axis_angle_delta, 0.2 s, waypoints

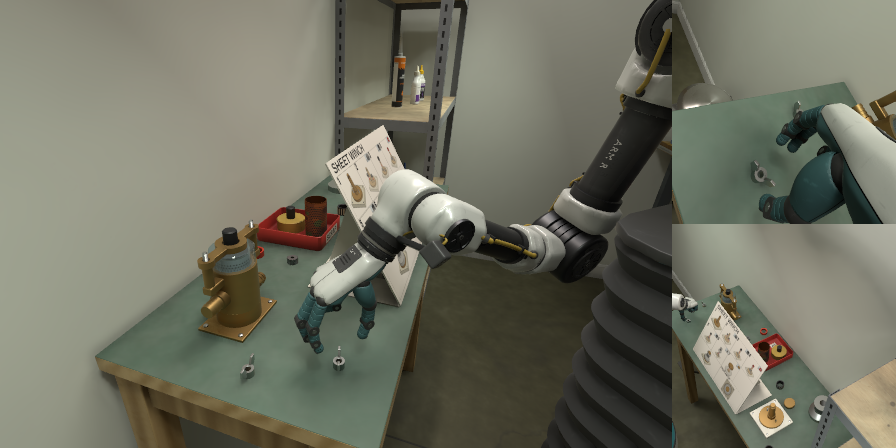R 430 -289 59, 0 0 -100, 99 -10 0, 55, tips 15 12 124, 24 82 125, 6 82 125, -10 40 66, -22 39 60. Base. Camera 607 100 434, -36 -83 -41, -92 40 1

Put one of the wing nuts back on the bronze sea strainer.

position: 0.0 0.0 -1.7; gripper: 3.1; thumb: 0.0 1.2 0.0; index: 0.0 -1.2 0.0; middle: 0.0 -1.2 0.0; ring: 0.0 0.0 0.0; little: 0.0 0.0 0.0
base: 0.0 0.0 0.0
